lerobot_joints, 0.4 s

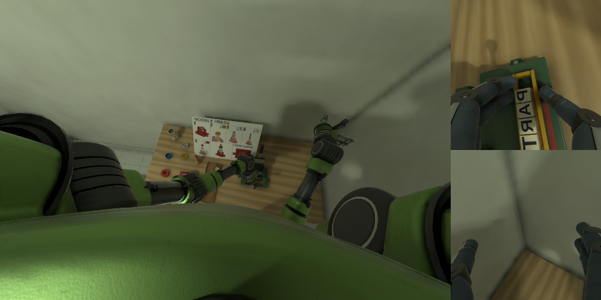R joints 20 -14 127 12 -44 97, 510 -437 1188, 51 -72 -47, -82 -57 0, 126, tips 0 -75 146, 12 74 147, -12 74 147. L joints -46 9 54 36 -75 3, 311 -176 820, 12 -59 -80, -93 22 -31, 32, tips 0 27 146, 12 -21 146, -12 -23 146. Torso joints 829. Base. Head 9 68. Camera 89 7 1809, 37 6 -93, 15 -99 0
{"right_j1.pos": 20.1, "right_j2.pos": -14.3, "right_j3.pos": 126.9, "right_j4.pos": 11.7, "right_j5.pos": -44.4, "right_j6.pos": 97.4, "right_grip.pos": 100, "right_thumb_x.pos": 0.0, "right_thumb_y.pos": -74.9, "right_thumb_z.pos": 145.6, "right_index_x.pos": 11.5, "right_index_y.pos": 73.6, "right_index_z.pos": 146.7, "right_middle_x.pos": -11.5, "right_middle_y.pos": 73.6, "right_middle_z.pos": 146.7, "left_j1.pos": -46.4, "left_j2.pos": 9.4, "left_j3.pos": 54.1, "left_j4.pos": 36.4, "left_j5.pos": -75.3, "left_j6.pos": 3.1, "left_grip.pos": 25, "left_thumb_x.pos": 0.0, "left_thumb_y.pos": 26.6, "left_thumb_z.pos": 145.7, "left_index_x.pos": 11.5, "left_index_y.pos": -20.9, "left_index_z.pos": 146.1, "left_middle_x.pos": -11.5, "left_middle_y.pos": -23.1, "left_middle_z.pos": 146.5, "t1.pos": 828.7, "forward.pos": 0.0, "left.pos": 0.0, "turn_left.pos": 0.0, "pan.pos": 8.5, "tilt.pos": 67.9}

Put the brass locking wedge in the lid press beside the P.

{"right_j1.pos": 20.1, "right_j2.pos": -14.4, "right_j3.pos": 126.9, "right_j4.pos": 11.7, "right_j5.pos": -44.4, "right_j6.pos": 97.3, "right_grip.pos": 100, "right_thumb_x.pos": 0.0, "right_thumb_y.pos": -74.8, "right_thumb_z.pos": 145.6, "right_index_x.pos": 11.5, "right_index_y.pos": 73.6, "right_index_z.pos": 146.8, "right_middle_x.pos": -11.5, "right_middle_y.pos": 73.6, "right_middle_z.pos": 146.8, "left_j1.pos": -48.8, "left_j2.pos": 2.2, "left_j3.pos": 72.9, "left_j4.pos": 35.6, "left_j5.pos": -83.3, "left_j6.pos": 11.8, "left_grip.pos": 23, "left_thumb_x.pos": 0.0, "left_thumb_y.pos": 23.6, "left_thumb_z.pos": 145.7, "left_index_x.pos": 11.5, "left_index_y.pos": -21.5, "left_index_z.pos": 146.3, "left_middle_x.pos": -11.5, "left_middle_y.pos": -22.2, "left_middle_z.pos": 146.5, "t1.pos": 828.8, "forward.pos": 0.0, "left.pos": 0.0, "turn_left.pos": 0.0, "pan.pos": 8.5, "tilt.pos": 67.9}
